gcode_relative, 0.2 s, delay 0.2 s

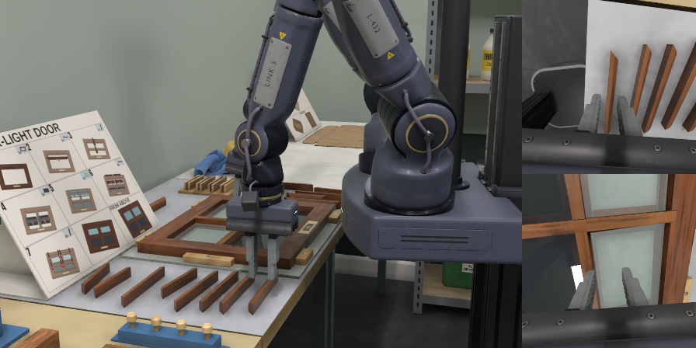R 398 -139 46, 19 -4 -98, 96 -21 19, 34. L 312 287 53, 0 0 -100, 98 -19 0, 22. Base. Camera 200 1331 460, 11 -97 -22, -99 -11 -1

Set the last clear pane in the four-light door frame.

T1 G91 G1 X-1.9 Y0.5 Z9.0 A0.0 B0.0 C0.0 S34.4
